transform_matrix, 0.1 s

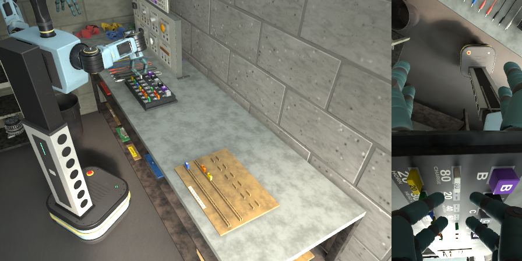R 503 -128 937, -19 -42 -89, 87 -50 5, 30, tips 19 -23 130, 19 24 131, -19 20 131, -19 -20 131. L 402 272 1261, 0 0 -100, 0 -100 0, 112, tips 19 66 131, 19 -66 131, -19 -66 131, -19 66 131. Base. Camera -776 -1250 1828, 68 39 -63, 50 -86 1
right matrix: 0.464 0.866 -0.189 0.503 0.760 -0.498 -0.417 -0.128 -0.455 0.050 -0.889 0.937; gripper: 0.030; thumb: 0.019 -0.023 0.130; index: 0.019 0.024 0.131; middle: -0.019 0.020 0.131; ring: -0.019 -0.020 0.131
left matrix: 1.000 0.001 -0.003 0.402 0.001 -1.000 -0.001 0.272 -0.003 0.001 -1.000 1.261; gripper: 0.112; thumb: 0.019 0.066 0.131; index: 0.019 -0.066 0.131; middle: -0.019 -0.066 0.131; ring: -0.019 0.066 0.131
base: 0.000 0.000 0.000

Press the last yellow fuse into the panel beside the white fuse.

right matrix: 0.464 0.865 -0.191 0.480 0.759 -0.500 -0.417 -0.165 -0.456 0.049 -0.889 0.957; thumb: 0.018 -0.023 0.131; index: 0.019 0.023 0.131; middle: -0.019 0.022 0.131; ring: -0.019 -0.023 0.131
left matrix: 1.000 0.001 -0.001 0.402 0.001 -1.000 0.001 0.272 -0.001 -0.001 -1.000 1.261
